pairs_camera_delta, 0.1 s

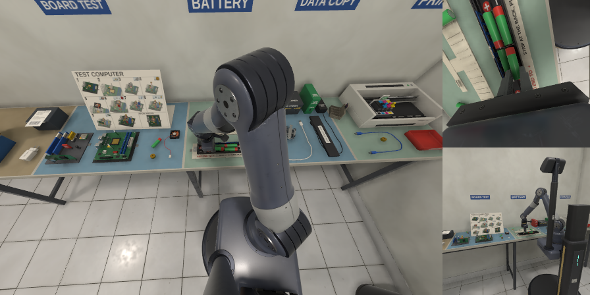R -40 0 744, 17 39 90, 2 92 -40, 17. Base. Head 5 58. Camera 1480, 0 -53 -85

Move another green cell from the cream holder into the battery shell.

position x=+1 y=+4 z=+5 rotation rx=-0.2 ry=-0.2 rz=+0.2 grip=-5
